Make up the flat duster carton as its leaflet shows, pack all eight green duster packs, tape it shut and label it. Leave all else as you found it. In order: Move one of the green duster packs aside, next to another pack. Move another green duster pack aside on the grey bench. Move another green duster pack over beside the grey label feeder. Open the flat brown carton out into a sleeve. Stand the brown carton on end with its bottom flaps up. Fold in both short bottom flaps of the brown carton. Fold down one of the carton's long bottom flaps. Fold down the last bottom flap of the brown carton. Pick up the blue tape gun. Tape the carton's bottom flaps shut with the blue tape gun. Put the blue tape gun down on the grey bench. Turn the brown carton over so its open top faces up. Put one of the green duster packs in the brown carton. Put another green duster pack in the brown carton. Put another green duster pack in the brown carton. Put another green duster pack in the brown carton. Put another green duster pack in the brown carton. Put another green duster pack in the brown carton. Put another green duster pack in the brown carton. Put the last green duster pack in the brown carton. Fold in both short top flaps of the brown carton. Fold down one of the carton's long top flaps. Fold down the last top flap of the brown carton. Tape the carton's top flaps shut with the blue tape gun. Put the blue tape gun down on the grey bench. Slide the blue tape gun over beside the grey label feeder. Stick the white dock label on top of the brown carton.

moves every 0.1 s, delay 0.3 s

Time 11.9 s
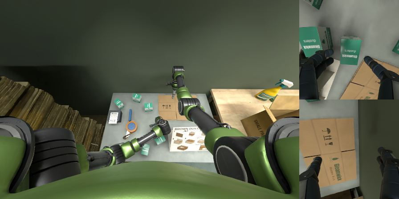C561 R556701390500598521500479598126t500425646i512574647m488574647e555629310 L520724308500600500471500596071t500545646i512456646m488456647e451656248 E500560

Lt500495500i500505500m500505500
Lt500495500i500505500m500505500
Lt500495500i500505500m500505500
Lt500501500i500505500m500505500
L500499499t500498500i500501500m500501500
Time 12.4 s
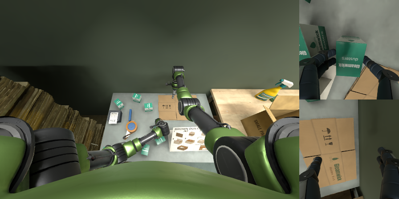C561 R556701390500598521500479598126t500425646i512574647m488574647e555629310 L520735309500600500471500596058t500538646i512463647m488463647e454656249 E500560

L500493499t500494499i500503500m500503500
L500485499t500490498i500504499m500504499
L500474499t500490498i500506499m500506499
L498464497500499500500t500490498i500508499m500508499
L491450491502496501500t500491499
L484440483505492502500
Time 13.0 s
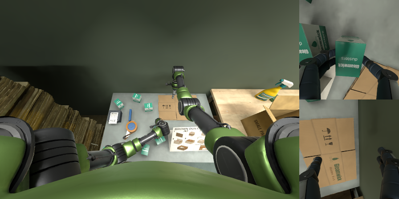C561 R556701390500598521500479598126t500425646i512574647m488574647e555629310 L520733309500600500471500596051t500534645i512465647m488465647e454656249 E500560

L478432473506490502500
L476429464505489501500
L477429455502491498500
L480434447499494495500
L489445437495501492500
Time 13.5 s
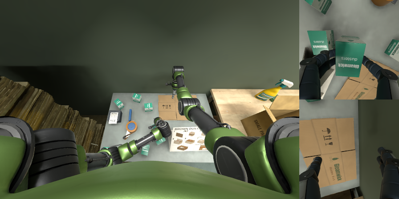C561 R556701390500598521500479598126t500425646i512574647m488574647e555629310 L516712304499600505463495593051t500534645i512466647m488466647e448657245 E500560

L499460430491507490500
L513486428489512491500
L523512430488514493500
L528538437490512497500
L528556445493508501500
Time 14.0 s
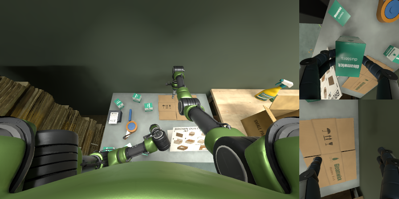C561 R556701390500598521500479598126t500425646i512574647m488574647e556629310 L511690282507600502461501592051t500534645i512466647m488466647e435656241 E500560

L523570454498504504500
L516576463502500507500
L507573472506498508500
L500562481508497507500
L498541489
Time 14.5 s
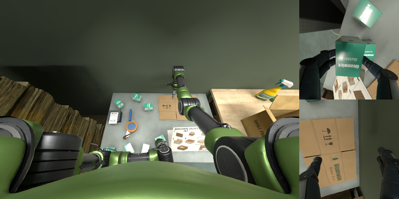C561 R556701390500598521500479598126t500425646i512574647m488574647e555629310 L521707260508599492473510596051t500534645i512466647m488466647e435656243 E500560

L497522494504499502500
hold
hold
hold
hold
